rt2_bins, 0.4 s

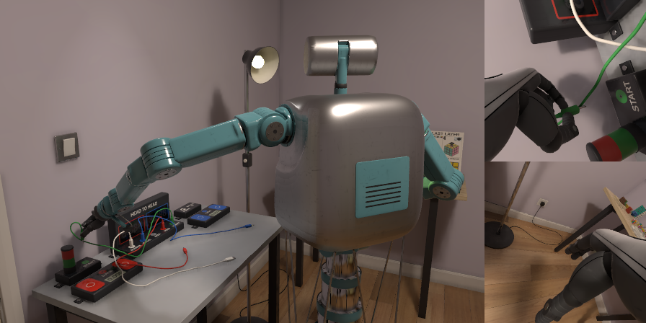R 367 -360 -12, 0 0 -100, 100 0 0, 96, tips 15 -12 123, 21 106 124, 4 106 125. L 393 762 125, 3 78 -63, -99 9 6, 1, tips 18 -35 107, 18 -57 108, 7 -45 62. Base. Camera -921 712 657, 90 -37 -23, -38 -92 -1

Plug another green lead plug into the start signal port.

0 128 128 128 128 128 128 0 128 128 128 128 128 128 128 128 128 128 128 129 125 128 128 255 128 128 128 128 128 128 128 128 128 128 128 128
